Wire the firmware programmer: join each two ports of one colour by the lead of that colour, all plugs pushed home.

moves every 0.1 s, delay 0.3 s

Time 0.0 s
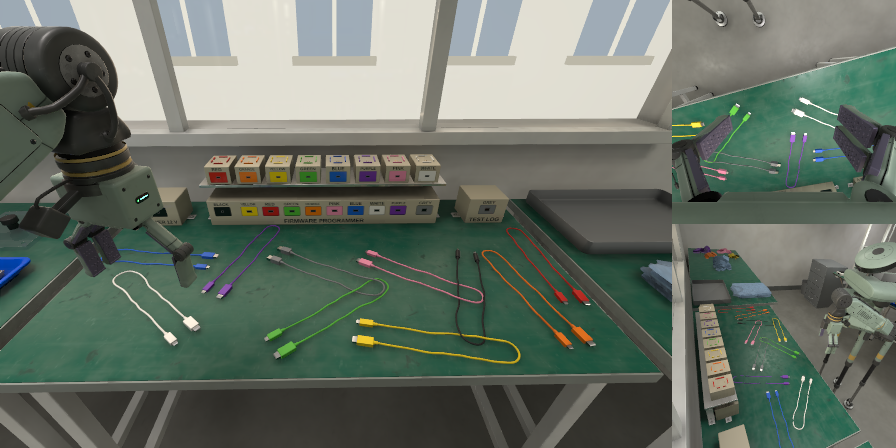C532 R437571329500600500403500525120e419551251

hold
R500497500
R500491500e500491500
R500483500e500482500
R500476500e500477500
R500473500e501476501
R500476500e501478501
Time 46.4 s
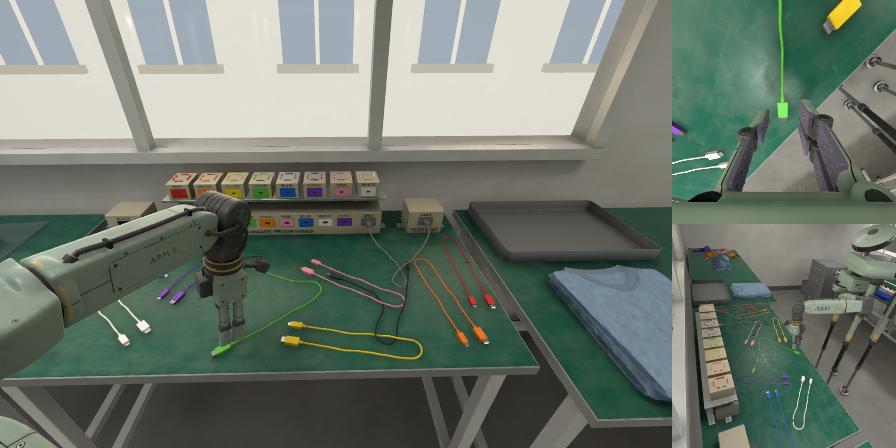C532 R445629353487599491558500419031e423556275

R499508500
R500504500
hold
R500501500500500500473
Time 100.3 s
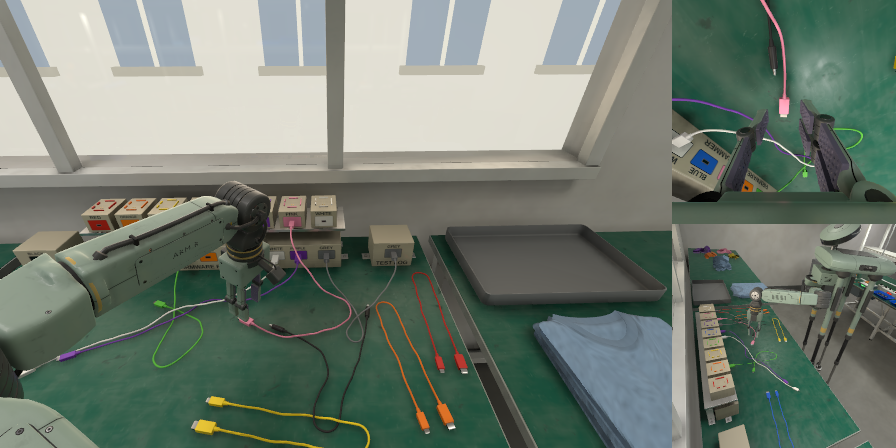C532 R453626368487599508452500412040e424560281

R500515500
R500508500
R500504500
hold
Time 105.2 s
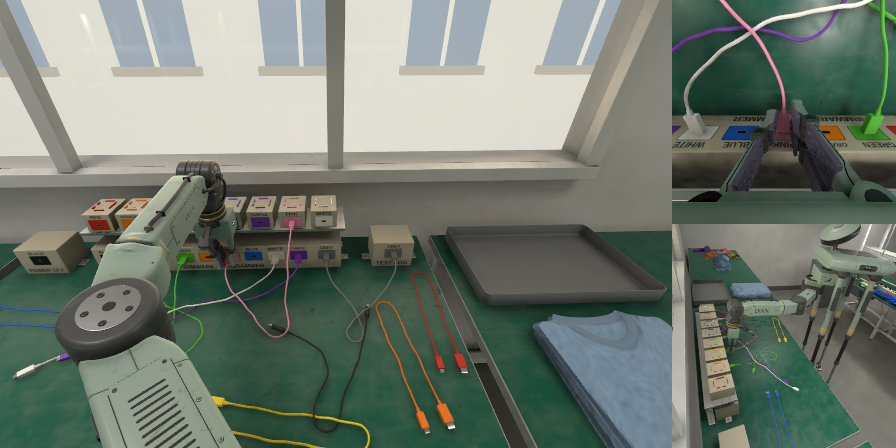C532 R430627407500599514400500497016e440573308

R500500508
R500500507
R500501508
hold
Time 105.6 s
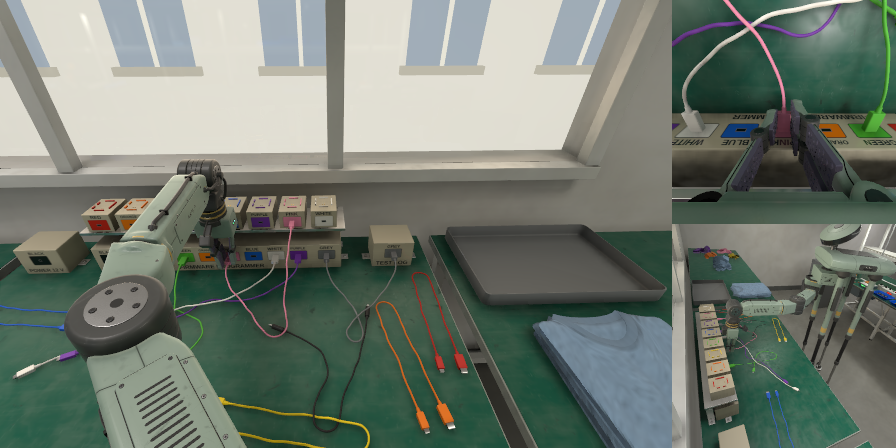C532 R430627408500599514400500497016e441574310

hold
R500501503
R500501499
hold
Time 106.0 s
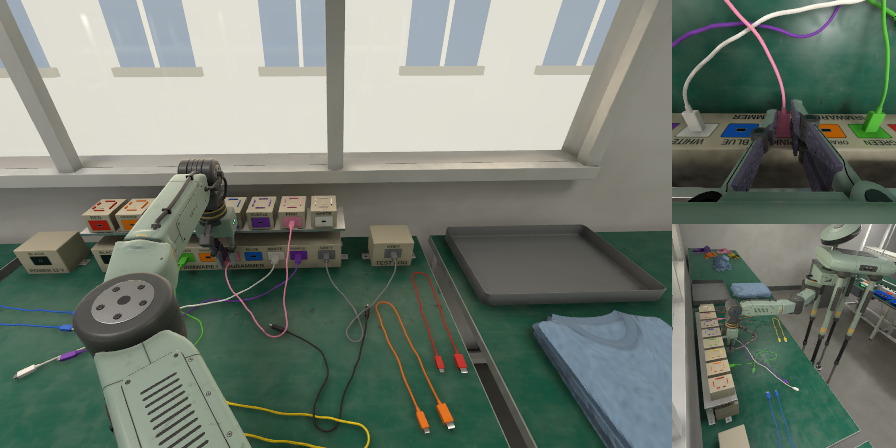C532 R430627408500599513400500497016e442574311

R501500499
hold
hold
R500500499499501499510
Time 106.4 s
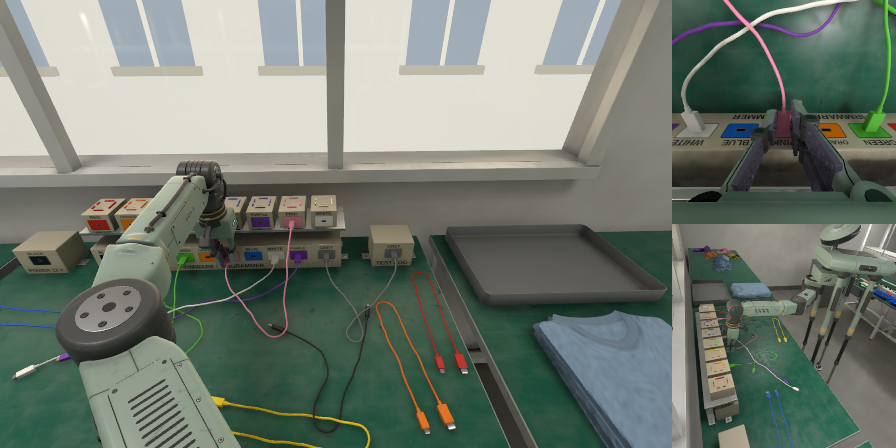C532 R430627407499599516400500497016e440574308

hold
R501500499500500500500
hold
hold
hold
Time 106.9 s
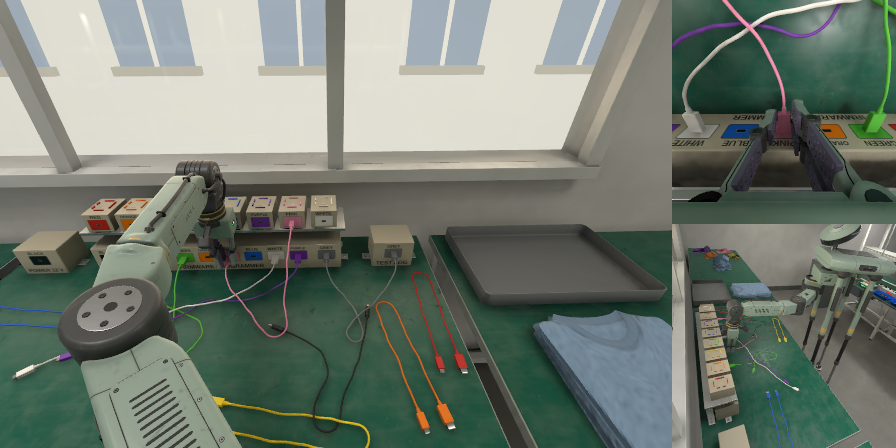C532 R430627407500599515400500498022e440574308

R500494498
R500488494
R500482483e487486484
R500481473
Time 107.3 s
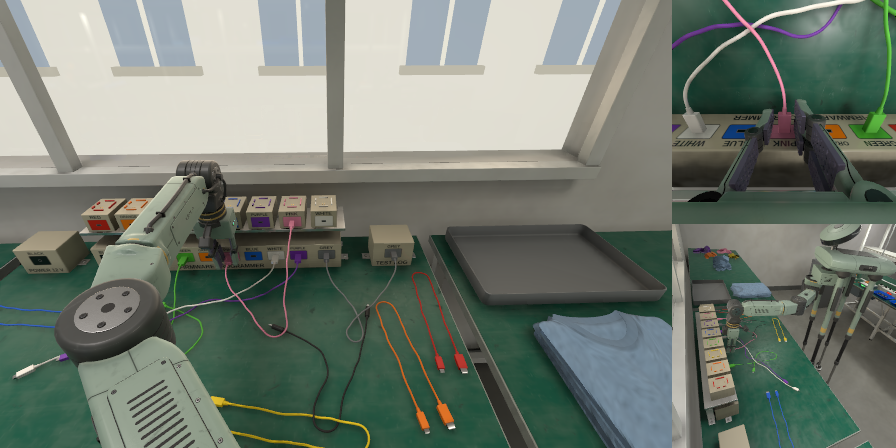C532 R430626407500599515400500498026e439573308

R500484467
R501490466
R501495474
R501498484
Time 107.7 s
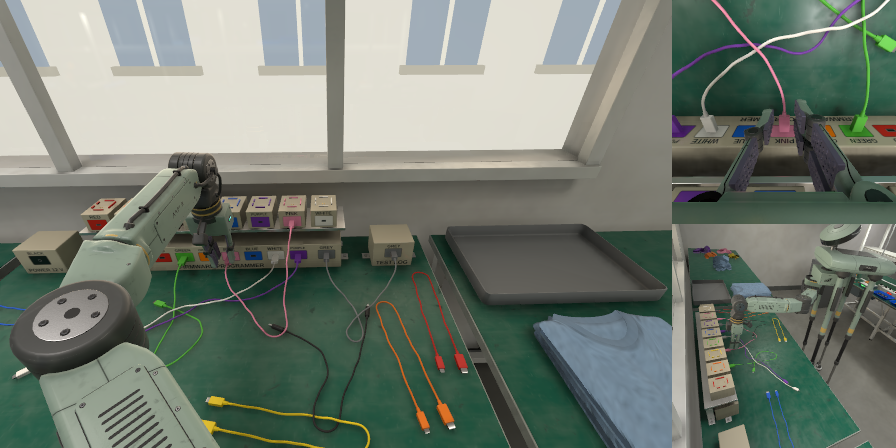C532 R430620400499599516400500498026e434569301

R500500492
hold
R500500500
hold
